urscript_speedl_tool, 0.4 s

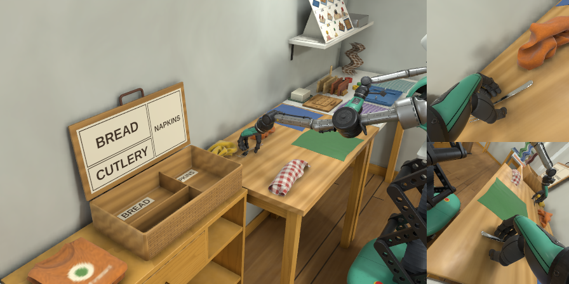R 712 892 1892, -5 100 -1, -66 -4 -75, 34, tips 15 22 124, 21 72 126, 4 69 124, -13 73 121, -28 75 109. L 170 897 1645, -1 100 1, 75 1 -67, 35, tips 15 -22 124, 21 -72 125, 4 -72 125, -13 -72 122, -27 -74 109. Base. Camera 1712, 0 46 89, 100 0 0

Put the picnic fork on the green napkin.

speedl(in_tool([-0.014, 0.005, -0.028, 0.00, 0.00, 0.00]), a=5) # right
rq_move(153) # right
set_thumb([0.000, 0.000, 0.000]) # right
set_index([0.000, 0.000, 0.000]) # right
set_middle([-0.001, -0.003, -0.002]) # right
set_ring([0.000, 0.000, 0.000]) # right
set_little([0.000, 0.000, 0.000]) # right
speedl(in_tool([0.000, 0.000, 0.000, 0.00, 0.00, 0.00]), a=5) # left
rq_move(199) # left
set_thumb([0.000, -0.018, 0.000]) # left
set_index([0.000, 0.018, 0.000]) # left
set_middle([0.000, 0.022, -0.001]) # left
set_ring([0.000, 0.026, 0.000]) # left
set_little([-0.001, 0.022, 0.000]) # left
set_base([0.000, 0.000, 0.000])
